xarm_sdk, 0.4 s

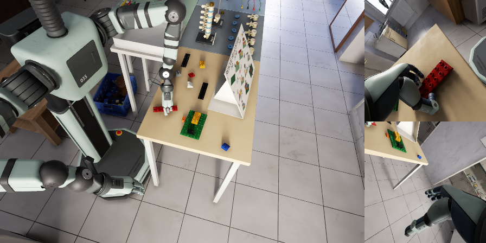R 453 -291 152, 0 0 -100, 82 57 0, 81, tips 13 -10 103, 18 89 104, 3 90 105, -11 90 102. L 352 186 -1, -5 9 -99, -51 85 10, 28, tips 13 -10 91, 13 -66 90, 5 -36 62, -8 -34 56. Base. Camera 708 -436 908, -22 53 -82, 91 42 3
right.set_servo_cartesian([452.8, -291.4, 151.8, -179.8, 0.1, 124.9])
right.set_gripper_position(850)
right.move_thumb(12.5, -10.3, 103.3)
right.move_index(17.8, 89.0, 104.3)
right.move_middle(3.3, 89.6, 105.3)
right.move_ring(-10.5, 89.9, 102.2)
left.set_servo_cartesian([352.3, 186.5, -1.0, 174.0, 0.3, -149.2])
left.set_gripper_position(300)
left.move_thumb(13.1, -10.2, 90.6)
left.move_index(13.3, -66.4, 89.9)
left.move_middle(5.1, -36.1, 62.4)
left.move_ring(-8.3, -33.7, 56.0)
base.move(0.0, 0.0, 0.0)

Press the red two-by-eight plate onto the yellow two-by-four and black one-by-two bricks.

right.set_servo_cartesian([452.9, -291.5, 151.4, -179.8, 0.1, 124.9])
left.set_servo_cartesian([351.5, 186.9, -1.6, 173.7, 0.2, -149.3])
left.set_gripper_position(230)
left.move_thumb(13.1, -15.3, 90.6)
left.move_index(13.5, -62.4, 91.3)
left.move_middle(5.0, -36.0, 62.4)
left.move_ring(-9.2, -33.7, 55.5)
base.move(0.0, -0.1, 0.0)
